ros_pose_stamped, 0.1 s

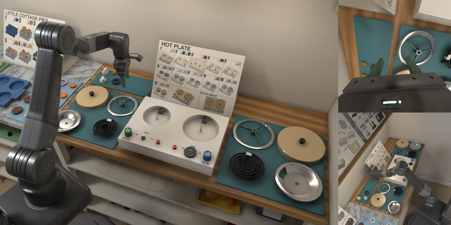R 662 151 104, 0 0 -100, -85 -52 0, 64. Base. Camera -101 -733 1019, 55 44 -71, 62 -79 -1
pose: {position: {x: 0.6617, y: 0.1511, z: 0.1038}, orientation: {x: 0.873, y: -0.488, z: 0.001, w: 0.001}}
gripper: {position: 0.0638}
base: {forward: 0.0000, left: 0.0000, turn_left: 0.000}

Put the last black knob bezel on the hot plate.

pose: {position: {x: 0.6775, y: 0.2033, z: 0.1009}, orientation: {x: 0.876, y: -0.482, z: 0.001, w: 0.000}}
base: {forward: 0.0000, left: -0.0001, turn_left: 0.000}
